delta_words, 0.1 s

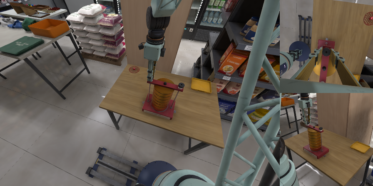R 77 494 535, 0 100 0, 35 0 94, 37. Base. Camera 854, 0 79 62, 100 0 0

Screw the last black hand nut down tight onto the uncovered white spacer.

R cw 21 close 2 B500500500
